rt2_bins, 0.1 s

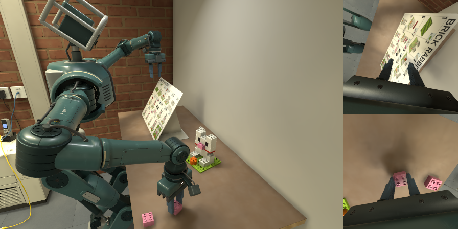R 307 -495 787, 0 0 -100, -86 -50 0, 30. L 406 162 1076, 0 0 -100, 96 28 0, 40. Base. Camera 163 -903 1287, 28 88 -39, 95 -31 0

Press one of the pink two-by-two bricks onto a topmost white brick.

0 133 132 137 128 128 126 208 128 128 128 128 128 128 161 128 128 128
